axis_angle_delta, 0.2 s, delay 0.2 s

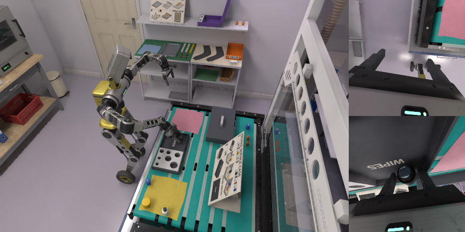R 586 -182 31, 67 -1 -74, 2 100 0, 58. L 405 320 181, 26 0 -97, -16 -99 -5, 110. Base. Camera 826 -1231 1370, -18 68 -71, 98 21 -4

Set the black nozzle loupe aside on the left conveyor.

right position: 0.0 0.0 0.0; gripper: 3.6
base: 0.0 0.0 0.0
